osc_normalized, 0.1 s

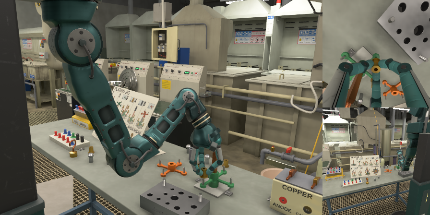R 431 -144 91, 0 0 -100, -33 94 0, 13, tips 0 -15 151, 13 7 151, -13 7 151. Base. Camera -225 -583 491, 70 68 -24, 70 -71 1

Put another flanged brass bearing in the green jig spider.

[0.002, 0.000, -0.021, 0.000, 0.000, 0.000, 1.00, 0.000, 0.000, 0.000, 0.000, 0.000, 0.000, 0.000, 0.000, 0.000, 0.000, 0.000, 0.000]
